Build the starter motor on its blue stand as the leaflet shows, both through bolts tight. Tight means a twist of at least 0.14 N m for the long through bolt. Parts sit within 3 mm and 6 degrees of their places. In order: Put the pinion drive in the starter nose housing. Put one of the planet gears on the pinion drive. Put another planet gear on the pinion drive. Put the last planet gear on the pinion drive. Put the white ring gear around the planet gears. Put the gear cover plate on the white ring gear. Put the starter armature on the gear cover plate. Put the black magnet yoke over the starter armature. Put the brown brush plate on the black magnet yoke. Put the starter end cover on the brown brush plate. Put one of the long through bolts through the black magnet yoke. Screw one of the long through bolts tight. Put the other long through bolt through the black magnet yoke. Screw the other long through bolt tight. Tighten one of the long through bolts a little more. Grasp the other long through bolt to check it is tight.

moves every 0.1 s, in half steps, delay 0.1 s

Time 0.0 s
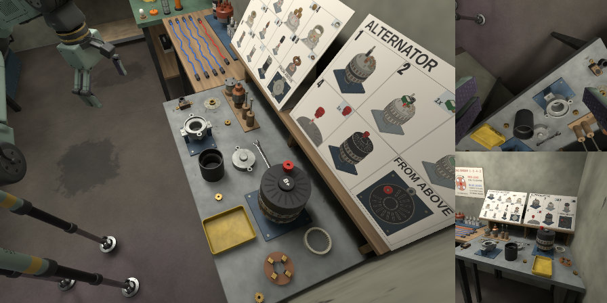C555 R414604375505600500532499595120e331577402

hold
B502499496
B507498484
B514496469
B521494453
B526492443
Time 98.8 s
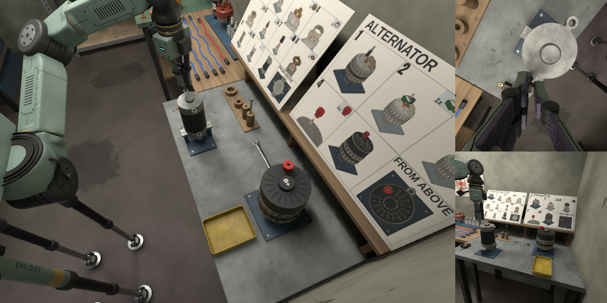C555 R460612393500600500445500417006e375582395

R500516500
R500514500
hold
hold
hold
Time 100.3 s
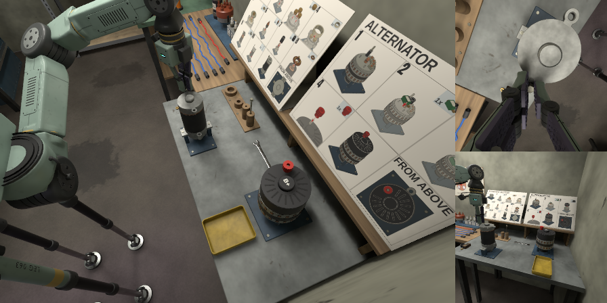C555 R460616394500600500430500428006e375584395

R500498500500610500500e504506502
R500498500500610500500e498494497
R500498500500612500500
R502498499500612500500e499496498
R502498499500610500500
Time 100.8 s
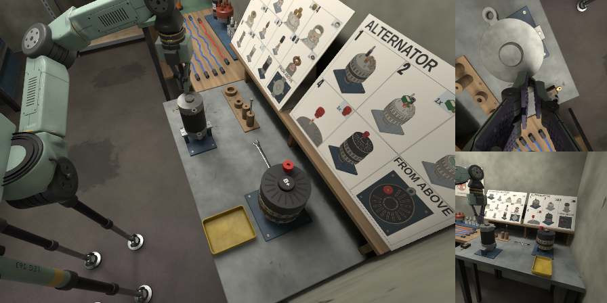C555 R460616394500600500402500521006e375586396

R502498499499612498500e497498499
R502498499499612498500e499496498
R502498499500610500500e498492497
R502498499500612500500e503502501
R502498499500614500500e500500500
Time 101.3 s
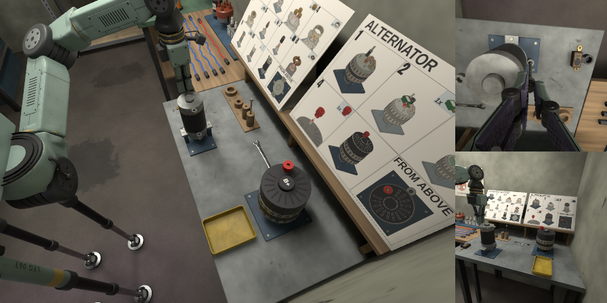C555 R460616394500600500466500594006e375585396

R501498497500614500500e501504502
R501498497500612500500e500500500
R501498497500610500500e501504502
R501498497500610500500e500500500
R501498497500610500500e498492497
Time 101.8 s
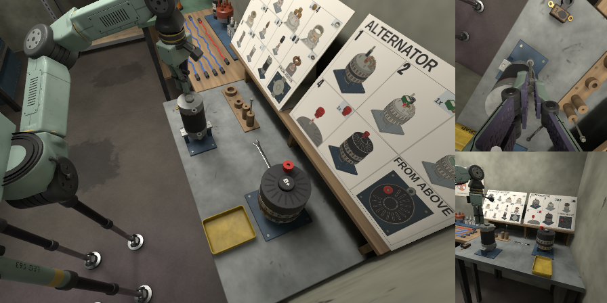C555 R461616394500600501563499578006e376586396

R501498497500612500500e499496498
R499498498500614500500e500498500
R499498498500614500500e501504502
R499498498500612500500e502498499
R499498498500610500500e503500501
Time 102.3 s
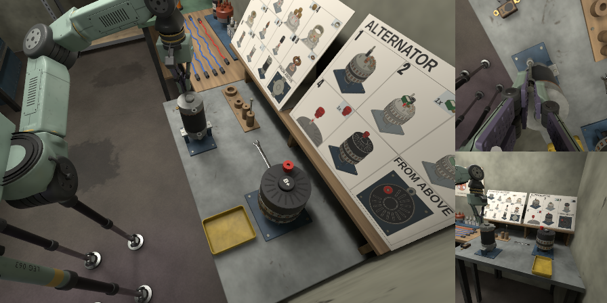C555 R461616394501600500599499486006e375586396

R499498498500610500500e498492497
R499498498501612502500e503502501
R499500498501596502510
R500498500500520500500
R500498500500436500500
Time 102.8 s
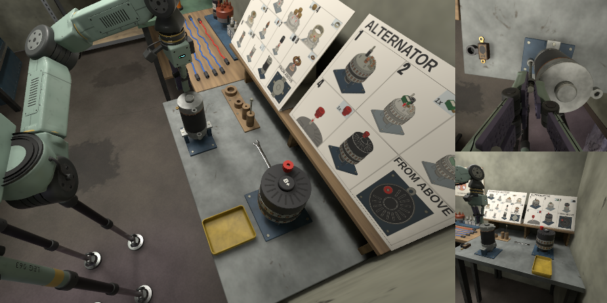C555 R461616393500600500543500410007e376587397

R500500500500394500500e485458481
R500500500500388500500e487466484
R498500501500386500500e494484492
R501500502500388500500e500502500
R501502502499386498500e497500499
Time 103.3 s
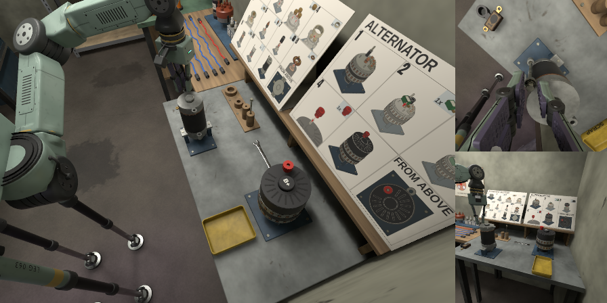C555 R461616393500600500595500470016e374581394

R500500500499388498500e497498499
R498500501500388500500e500500500
R498500501500386500500e501504502
R498500501500386500500e501502502
R500500500500386500500e500500500
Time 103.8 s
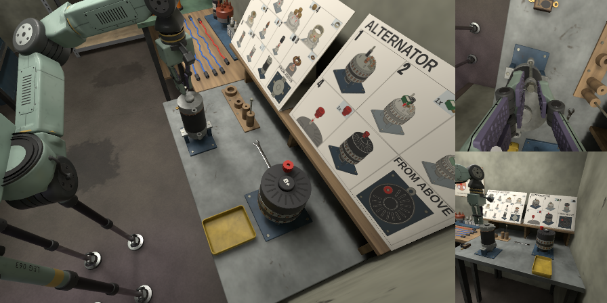C555 R461616394500600500574500567016e374581394

R500500500500386500500e499496498
R500500500500386500500e499498498
R498500501500386500500e498504501
R498500501500388500500e499506503
R500500500500386500500e499504503
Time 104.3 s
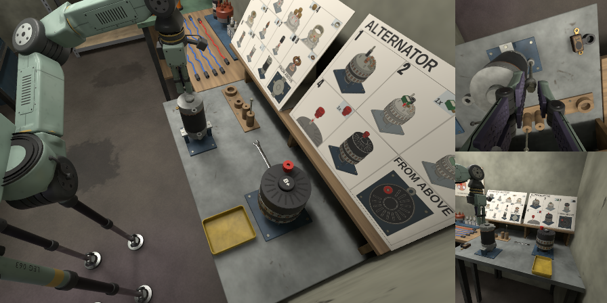C555 R460616394500600500479500598016e374581394

R501500497500386500500e499496498
R499500498500386500500e498496497
R500500500500386500500e497500499
R500500500499388498500e498502501
R500500500500388500500e499504503
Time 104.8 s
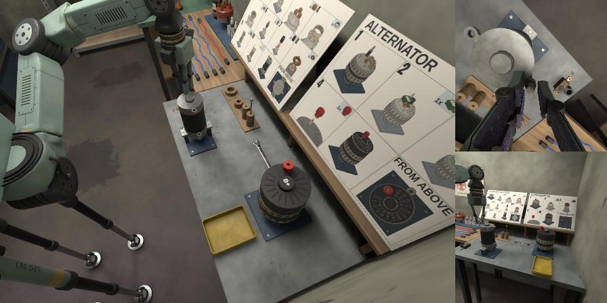C555 R460616394500600500405500531016e374581394

R499500498500386500500e501502502
R502500499500386500500e502498499
R500500500500386500500e499498498
R500500500500394500500e501504502
R500500500500432500500
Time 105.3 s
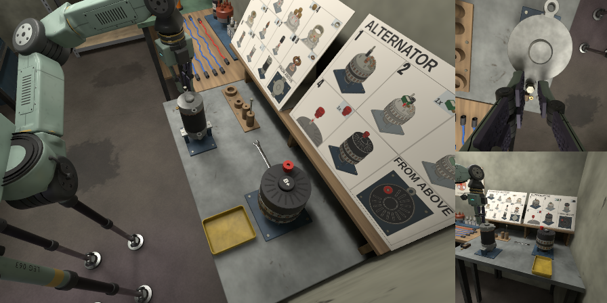C555 R460616394500600500425500434016e374581394

hold
R500498500500496500500
hold
R500500500500502500483
R500500500498508501500
